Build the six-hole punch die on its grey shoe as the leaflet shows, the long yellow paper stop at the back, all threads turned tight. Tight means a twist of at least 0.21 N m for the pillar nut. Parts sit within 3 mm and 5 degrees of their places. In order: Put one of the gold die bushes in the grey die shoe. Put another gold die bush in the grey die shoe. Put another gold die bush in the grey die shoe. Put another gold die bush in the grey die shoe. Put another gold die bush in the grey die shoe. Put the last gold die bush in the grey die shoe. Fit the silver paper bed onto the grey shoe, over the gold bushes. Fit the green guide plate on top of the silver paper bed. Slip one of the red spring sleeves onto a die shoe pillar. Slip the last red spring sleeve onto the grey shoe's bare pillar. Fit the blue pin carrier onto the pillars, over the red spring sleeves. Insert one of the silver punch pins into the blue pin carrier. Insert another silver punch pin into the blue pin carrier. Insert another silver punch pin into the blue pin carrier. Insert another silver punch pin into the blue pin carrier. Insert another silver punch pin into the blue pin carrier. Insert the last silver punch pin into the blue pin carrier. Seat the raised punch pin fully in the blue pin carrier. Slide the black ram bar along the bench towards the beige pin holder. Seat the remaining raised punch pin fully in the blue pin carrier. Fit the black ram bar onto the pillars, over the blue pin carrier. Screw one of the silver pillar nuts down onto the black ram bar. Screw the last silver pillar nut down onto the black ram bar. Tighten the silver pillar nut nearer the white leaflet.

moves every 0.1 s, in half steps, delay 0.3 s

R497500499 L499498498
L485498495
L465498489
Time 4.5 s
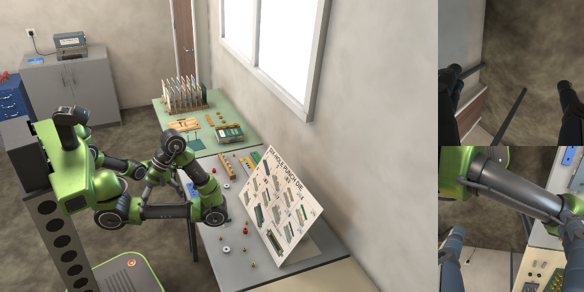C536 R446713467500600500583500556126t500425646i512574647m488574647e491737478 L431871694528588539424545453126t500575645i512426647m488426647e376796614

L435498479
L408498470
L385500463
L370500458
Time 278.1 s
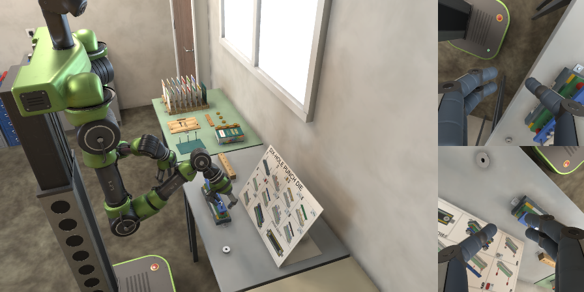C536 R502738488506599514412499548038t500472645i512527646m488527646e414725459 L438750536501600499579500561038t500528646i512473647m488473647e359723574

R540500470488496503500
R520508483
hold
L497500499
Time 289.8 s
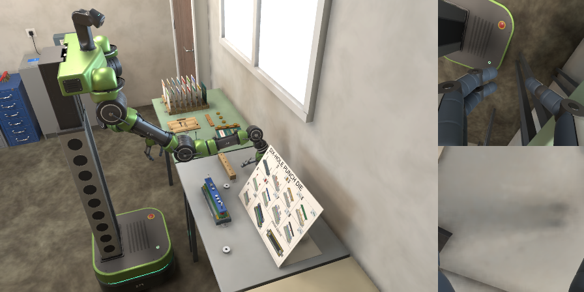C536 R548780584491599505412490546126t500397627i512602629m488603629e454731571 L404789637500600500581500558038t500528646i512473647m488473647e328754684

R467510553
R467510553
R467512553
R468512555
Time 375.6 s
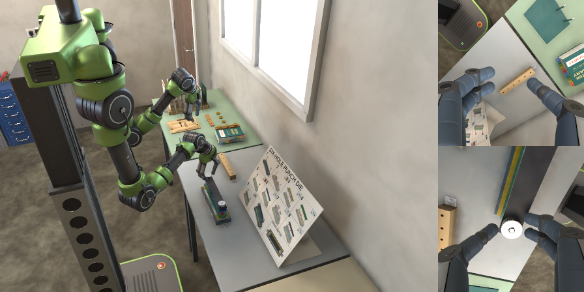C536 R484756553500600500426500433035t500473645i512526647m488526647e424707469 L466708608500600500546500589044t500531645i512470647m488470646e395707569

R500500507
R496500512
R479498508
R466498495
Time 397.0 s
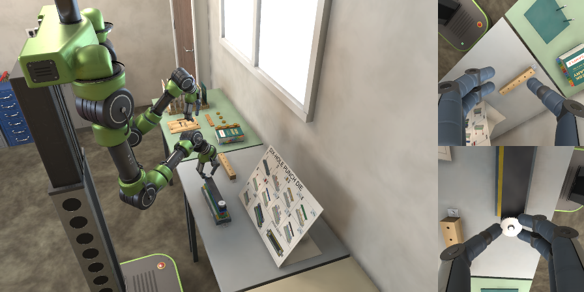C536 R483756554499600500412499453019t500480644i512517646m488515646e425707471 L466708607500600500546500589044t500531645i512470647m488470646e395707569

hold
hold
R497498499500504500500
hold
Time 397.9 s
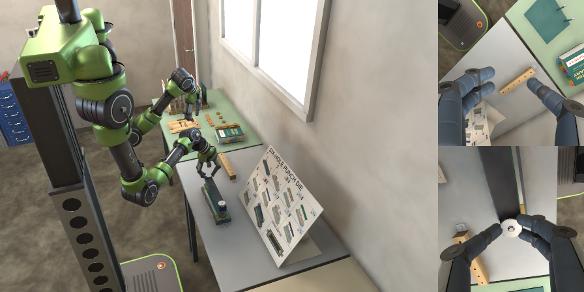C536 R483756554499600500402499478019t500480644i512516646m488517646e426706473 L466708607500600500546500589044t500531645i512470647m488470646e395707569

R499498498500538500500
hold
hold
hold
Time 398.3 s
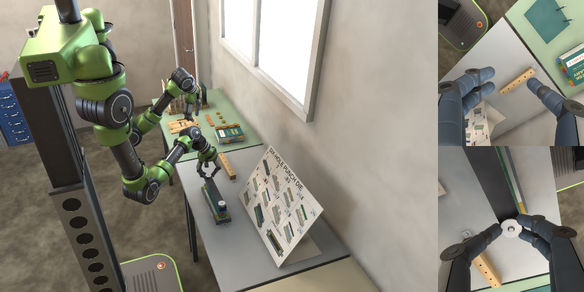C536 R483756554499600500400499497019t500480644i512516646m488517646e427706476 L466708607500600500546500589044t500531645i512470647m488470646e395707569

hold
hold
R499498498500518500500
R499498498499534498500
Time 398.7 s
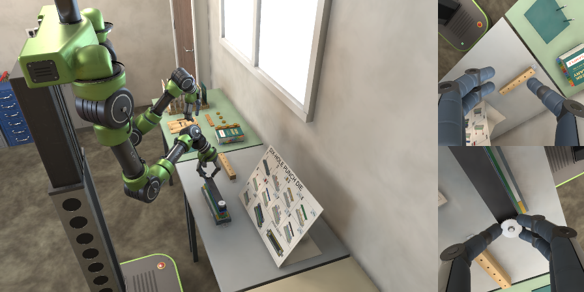C536 R483756553499600500400499506019t500480644i512516646m488517646e427706477 L466708607500600500546500589044t500531645i512470647m488470646e395707569

R499498498499548498500
R499498498499550498500
R499498498500538500500
hold
hold
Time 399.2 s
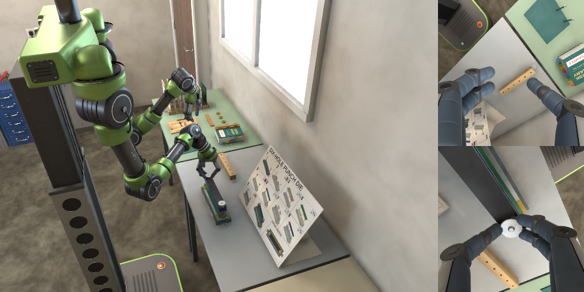C536 R483756553499600500402499519019t500480644i512516646m488517646e428705479 L466708607500600500546500589044t500531645i512470647m488470646e395707569

hold
hold
hold
R501498502500514500500t500525489i500483493m500476490
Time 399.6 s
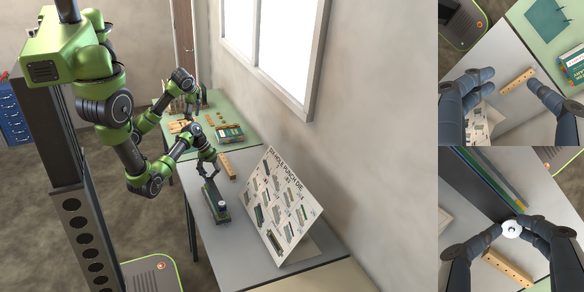C536 R483756553499600500406499535019t500480644i512515646m488518646e429704482 L466708607500600500546500589044t500531645i512470647m488470646e395707569

R501498502500528500500
R501498502500538500500
R501498502499540498500
R503498501499530498500
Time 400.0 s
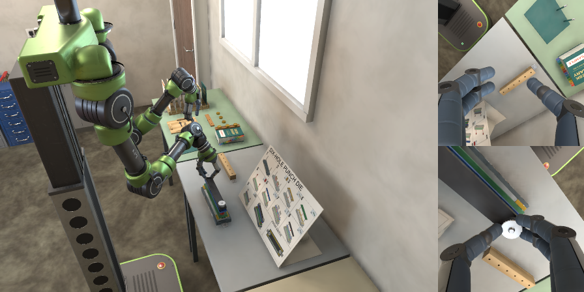C536 R483756553499600500407499537019t500480644i512514646m488518646e429704482 L466708607500600500546500589044t500531645i512470647m488470646e395707569

hold
R504498502502508499500
hold
Ri500486493m500475489
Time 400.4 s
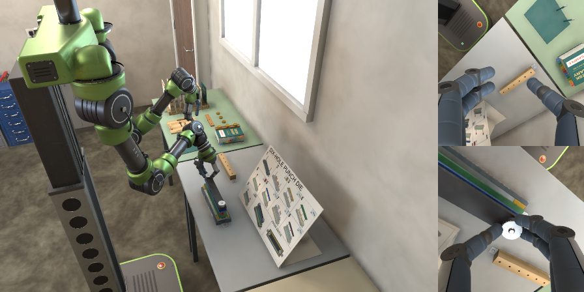C536 R483756553499600500416500554018t500481644i512513646m488519646e431703485 L465708607500600500546500589044t500531645i512470647m488470646e395707569

hold
R504498502500510500500
R504496502500524500500
R504496502499530498500
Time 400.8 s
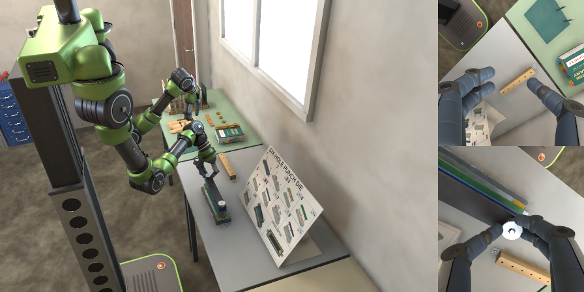C536 R483756553499600500418499557018t500481644i512513645m488519646e431703485 L465708607500600500546500589044t500531645i512470647m488470646e395707569

R502496503501524497500
Ri500486494m500473488
hold
hold
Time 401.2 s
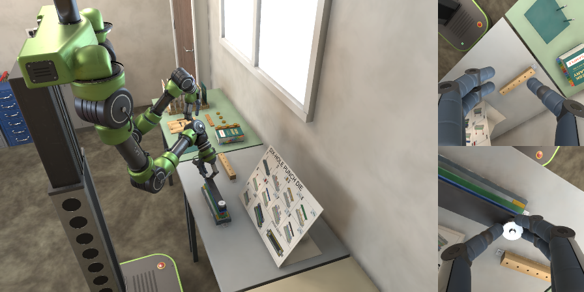C536 R483756552499600499424499565018t500481644i512513645m488520647e432703487 L466708607500600500546500589044t500531645i512470647m488470646e395707569

hold
R504498502t500518493i500491496m500479492
R503498501t500506498i500497499m500492498
Rt500499500i500501500m500501500
Rt500498500i500502500m500502500
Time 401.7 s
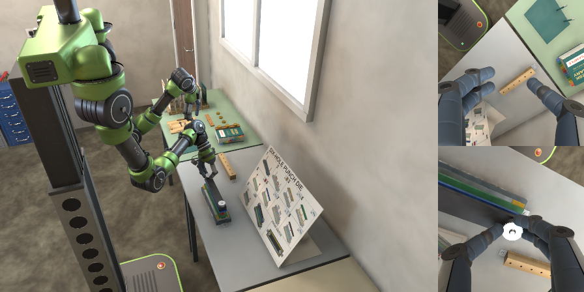C536 R482756552499600500427500568018t500481644i512512645m488520647e432703487 L465708607500600500546500589044t500531645i512470647m488470646e395707569

R504496502t500497500i500503500m500503500
R504492507t500496500i500504500m500503500
Rt500489500i500516500m500509499
R502494503t500492501i500517500m500507500
Rt500494501i500516500m500505500
Ri500506501m500501500
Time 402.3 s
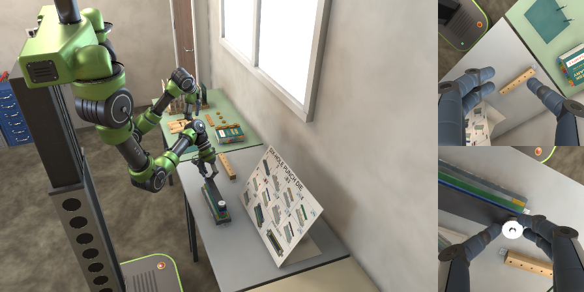C536 R483756553500600500427500568027t500477644i512518646m488524647e432703487 L466708607500600500546500589044t500531645i512470647m488470646e395707569

Ri500500501
Rt500499500i500497500
hold
R499496498
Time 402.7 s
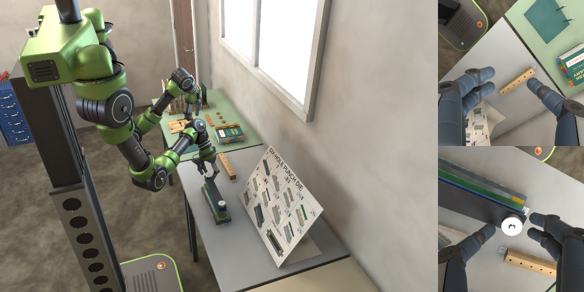C536 R483755553500600500427500568045t500470645i512533646m488530647e432702488 L466708608500600500546500589044t500531645i512470647m488470646e395707569

R499482498i500499500
R500466496500498500500
R503458489500490500500
R506460480500480500500
R511464460500468500500
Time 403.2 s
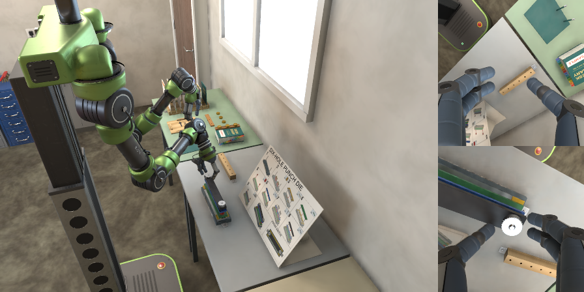C536 R483755553500600500427500568044t500469645i512530646m488530647e432702488 L466708607500600500546500589044t500531645i512470647m488470646e395707569

R517470445500460500500
R522476430500454500500
R525482423500452500500
R525486419500450500500
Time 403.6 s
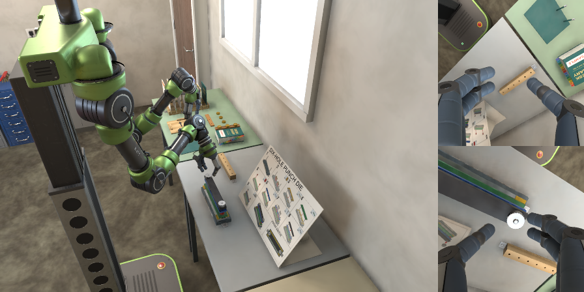C536 R484748551500600500421500561044t500469645i512530646m488530647e431703485 L466708607500600500546500589044t500531645i512470647m488470646e395707569

R527490418500448500500
R527494418500448500500
R527498418502448499500
R525500419501448497500
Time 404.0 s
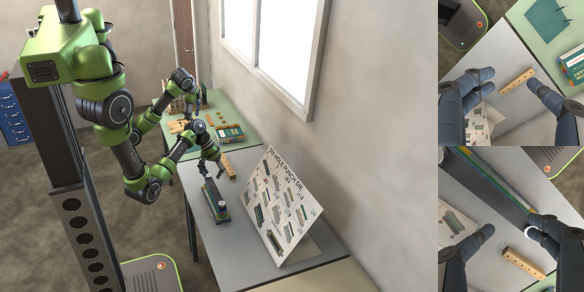C536 R488745540499600500408499539044t500469645i512530646m488530647e428706474 L466708607500600500546500589044t500531645i512470647m488470646e395707569

R525504419501450497500
R526508420501450497500
R526512420500450500500
R525518426500450500500
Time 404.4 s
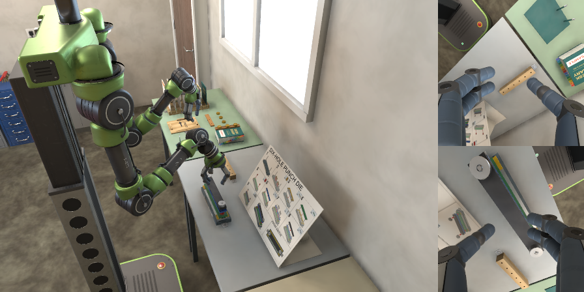C536 R493745526499600500401499510044t500469645i512530646m488530647e422707463 L466708607500600500546500589044t500531645i512470647m488470646e395707569

R520522433500454500500
R516526450501462497500
R509524466501472497500
R506518482
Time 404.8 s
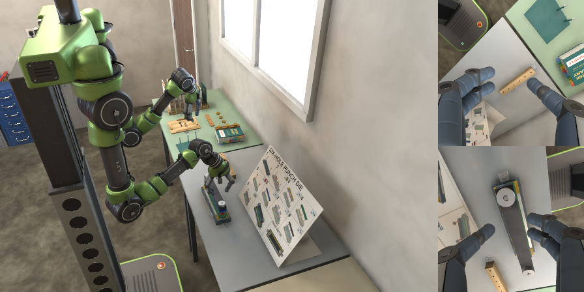C536 R497747514499600500402499482044t500469645i512530646m488530647e415707457 L466708607500600500546500589044t500531645i512470647m488470646e395707569

hold
R499504498500496500500
R497500499
hold
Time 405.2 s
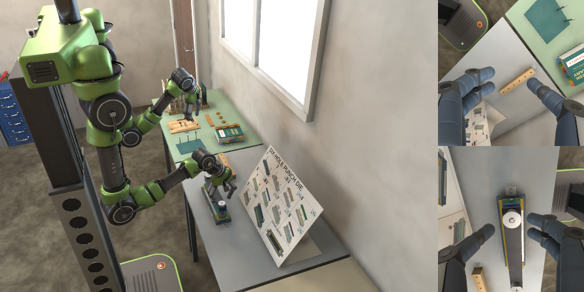C536 R499750507499600500406499465044t500469645i512530646m488530647e411707455 L466708607500600500546500589044t500531645i512470647m488470646e395707569

hold
R496506498t500502500i500498500m500498500
R496514498t500511497i500492498m500492498
R496522498t500503500i500498500m500498500
R497522499t500512497i500491498m500491498
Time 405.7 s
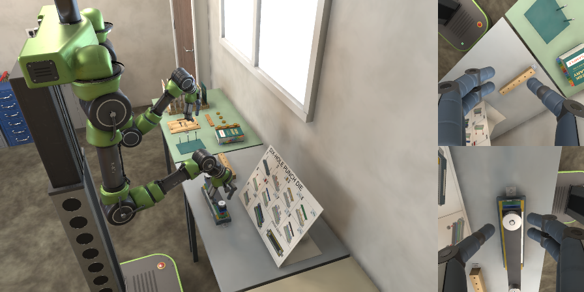C536 R499751507499600500407499463044t500469645i512530646m488530647e411707455 L466708607500600500546500589044t500531645i512470647m488470646e395707569

R497516499500506500500t500498501i500502501m500501501
R498508501499510498500i500501501
R501504506499510498500
R500504512t500497501
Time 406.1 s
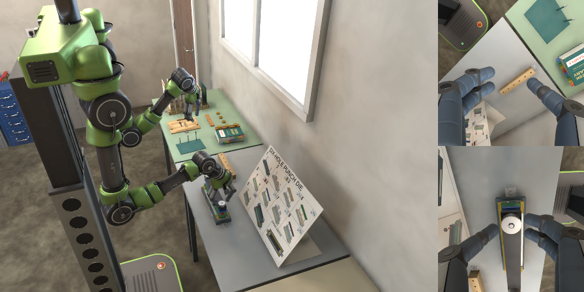C536 R499754507499600500407499463029t500477644i512524645m488524646e410707454 L466708607500600500546500589044t500531645i512470647m488470646e395707569

R485504514
R469502507
R466500491
R474498469
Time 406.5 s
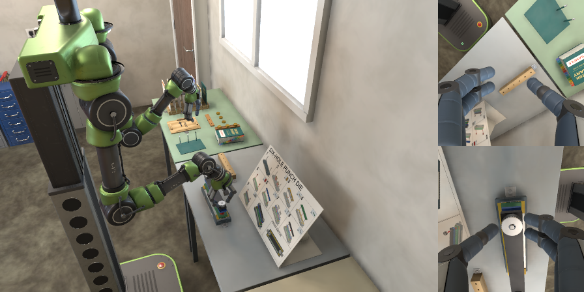C536 R499755508500600500405500468035t500474645i512526647m488526647e411707455 L466708607500600500546500589044t500531645i512470647m488470646e395707569

R490500450
R504502439t500505499
R520502450t500509499
R533500477t500511498
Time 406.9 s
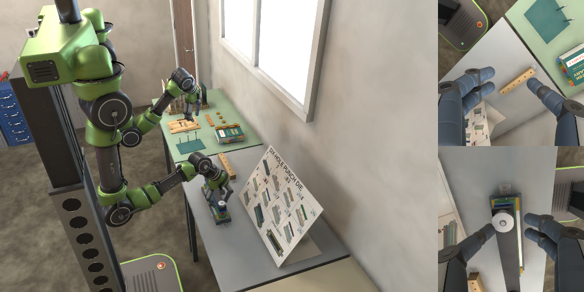C536 R495755507500600500405500468042t500467646i512526647m488526647e407706452 L466708607500600500546500589044t500531645i512470647m488470646e395707569

R528498523
R511498559t500501500
R483500560t500498501
R465500538
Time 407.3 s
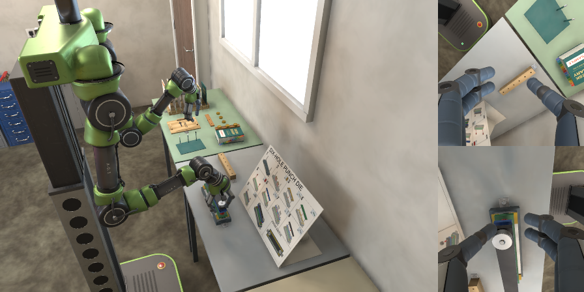C536 R498756500500600500405500468036t500473645i512526647m488526647e406706453 L466708607500600500546500589044t500531645i512470647m488470646e395707569

R462498503
R471498473
R488498451
R506500437t500506499
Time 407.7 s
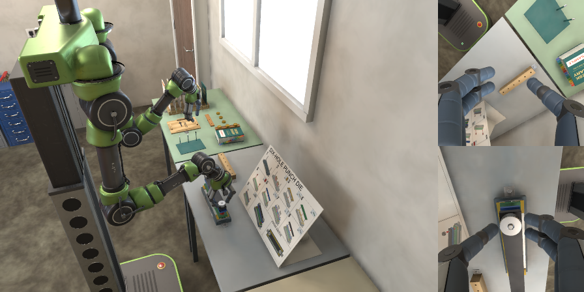C536 R498756508500600499405500468035t500473646i512526647m488526647e410707454 L466708607500600500546500589044t500531645i512470647m488470646e395707569

R523502450t500510498
R535502476t500512497
R526500524t500506498
R510498557t500501500
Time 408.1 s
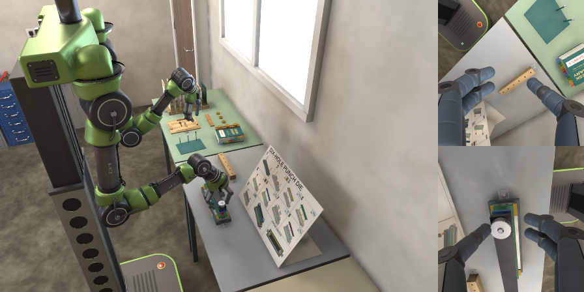C536 R495755504500600500405500468044t500464647i512526647m488526647e406706452 L466708608500600500546500589044t500531645i512470647m488470646e395707569

R483498560t500498501
R465498538
R462498503
R471498473
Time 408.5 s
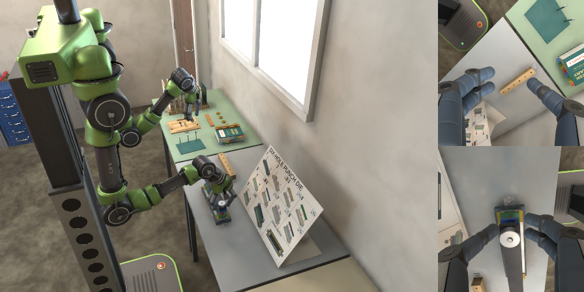C536 R499756504500600500405500468034t500475644i512526647m488526647e409707454 L466708607500600500546500589044t500531645i512470647m488470646e395707569

R488500451
R506502437
R522502449t500510498
R535502473501502502500t500512498
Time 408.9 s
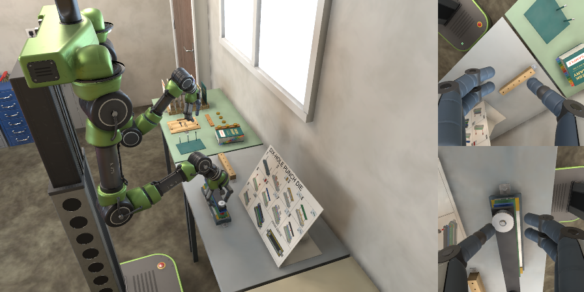C536 R495755508500600500405500468041t500468646i512526647m488526647e408707452 L466708607500600500546500589044t500531645i512470647m488470646e395707569

R527498509t500507499
R512498535t500501500
R498500542t500498501
R493500535
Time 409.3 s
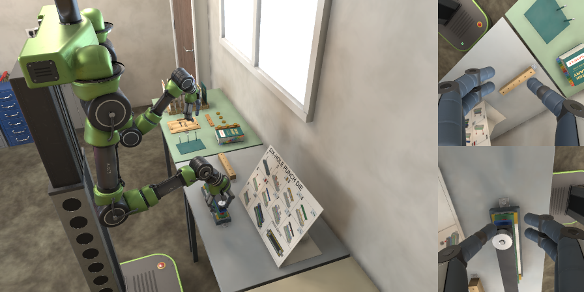C536 R498756500500600500405500468036t500473645i512526647m488526647e406706453 L466708607500600500546500589044t500531645i512470647m488470646e395707569

R491500520500494500500
R494498509500490500500t500499500
R497498502500490500500
hold
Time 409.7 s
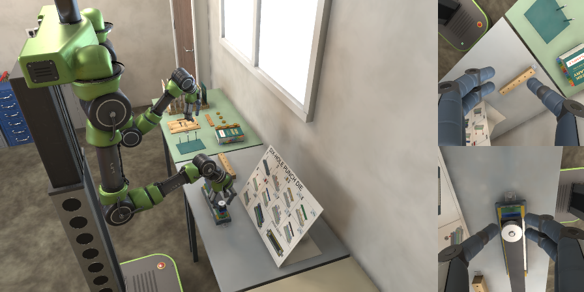C536 R499756506499600500405500468035t500474646i512526647m488526647e410707454 L466708607500600500546500589044t500531645i512470647m488470646e395707569

hold
hold
hold
hold
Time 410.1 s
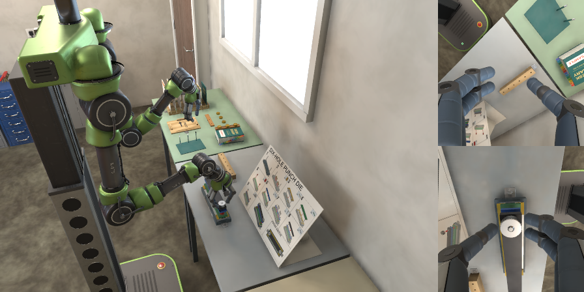C536 R499756507499600500407499464036t500473646i512526647m488526647e410707454 L466708607500600500546500589044t500531645i512470647m488470646e395707569

R497500499t500505500i500495500m500495500
R497502502501500497500
Rt500505500i500495500m500495500
Rt500505500i500495500m500495500
Rt500505500i500495500m500495500
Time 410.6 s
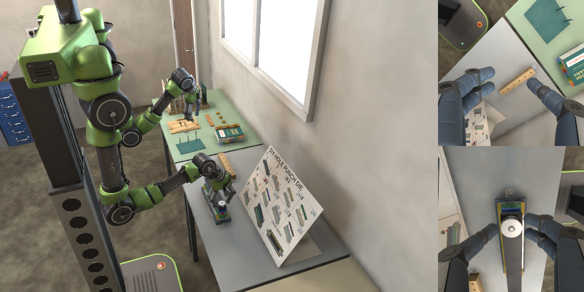C536 R499756507499600500407499464032t500475646i512524647m488524647e410707454 L466708607500600500546500589044t500531645i512470647m488470646e395707569

R497500499500502500500t500501500i500495500m500495500
R499500498500514500500i500499500m500495500
R499500498500530500500t500511496i500492498m500493498
R499500498500542500500t500522490i500485494m500486494
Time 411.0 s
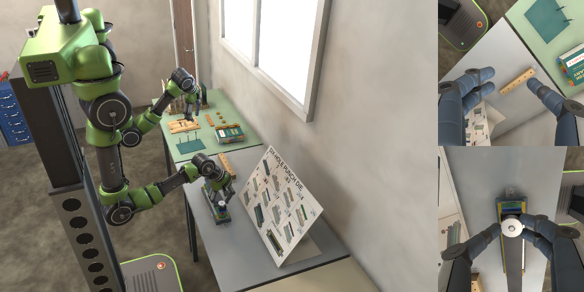C536 R499756507500600500407501464023t500479646i512520647m488519647e410707454 L466708607500600500546500589044t500531645i512470647m488470646e395707569

R499500498500548500500t500529485i500479491m500480490
R499498498500548500500t500528486m500478490
R499498498500550500500t500527487i500481492m500476490
R497498499502552499500i500482492m500474489
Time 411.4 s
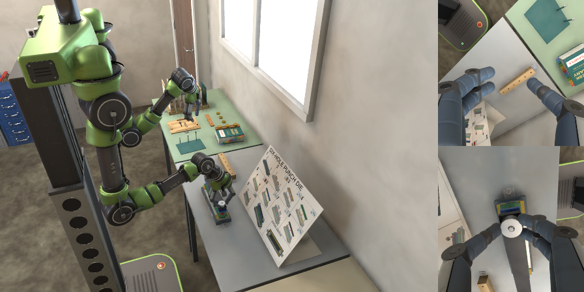C536 R499756507500600500402500479021t500480645i512517646m488519647e410707454 L466708607500600500546500589044t500531645i512470647m488470646e395707569

R498498501501550497500i500483493
R499498503501542497500
R499498506501534497500i500483493m500473490
R500498507501526497500
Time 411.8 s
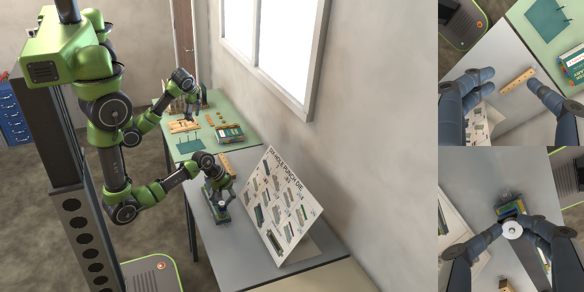C536 R499756506499600500400499504021t500481645i512515645m488523648e412707455 L466708607500600500546500589044t500531645i512470647m488470646e395707569

R501498509501522497500i500488495m500472489
R502500511502520499500
R499498503500496500500
hold
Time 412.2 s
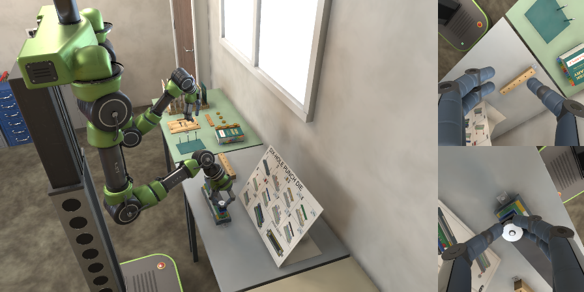C536 R498756505499600499402500521019t500482644i512510644m488525648e414707456 L466708607500600500546500589044t500531645i512470647m488470646e395707569

hold
hold
R495498508
R495498510502500496500t500513494i500497498m500484495
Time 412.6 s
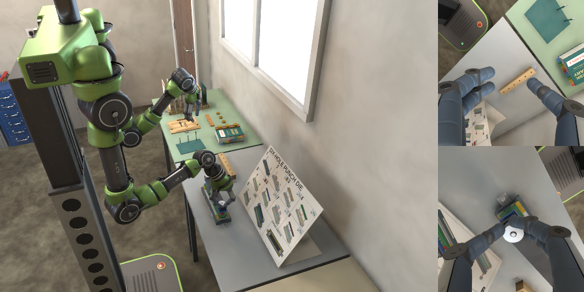C536 R499756505498600499402499521014t500484644i512506642m488525648e415707457 L466708607500600500546500589044t500531645i512470647m488470646e395707569

R494496518504500495500t500501500i500499500m500499500
R495494522503486493500t500499500i500502500m500502500
R497494521504456495500t500498500i500503501m500504500
R498496520502426496500t500498499i500505501m500506500
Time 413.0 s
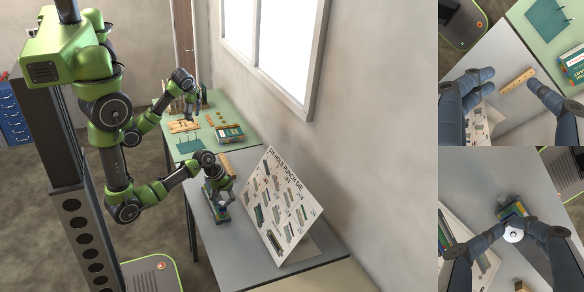C536 R499756505499600499402499520015t500483644i512506642m488525648e414707456 L466708607500600500546500589044t500531645i512470647m488470646e395707569

R500496519502406499500t500495499i500514502m500507499
R501496516501414497500t500494500i500519503m500502499
R500498512502440496500t500494500i500520503m500498499
R500498504t500495501i500517503
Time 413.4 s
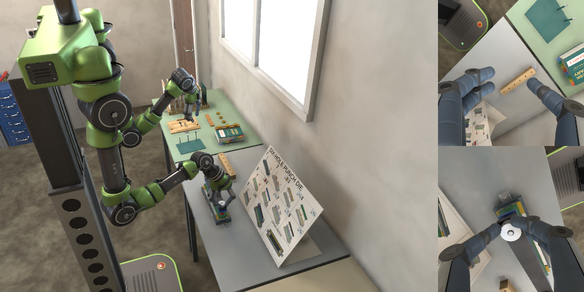C536 R498756506500600499400500496025t500477645i512509643m488529648e412707455 L466707606500600500546500589044t500531645i512470647m488470646e395707569

R499498498502488499500t500498501i500506502
R498498497t500500501i500499501
Ri500495500
Rt500503500i500497500m500496500
